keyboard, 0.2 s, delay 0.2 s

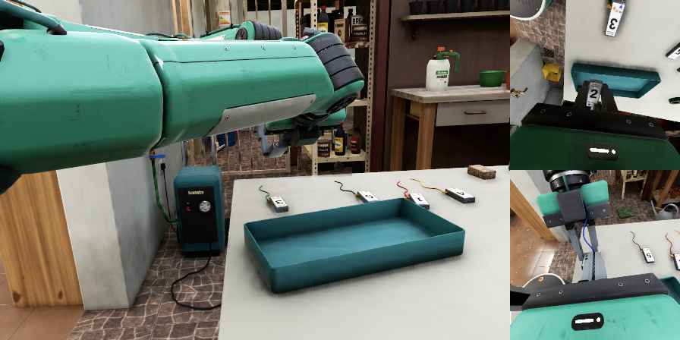R 50 129 638, -14 50 86, 99 -1 16, 2. L 28 158 670, 9 87 -49, 98 0 18, 24. Camera 298, -1 28 96, 100 5 0

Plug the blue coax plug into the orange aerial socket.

R> r1 z22 L> x24
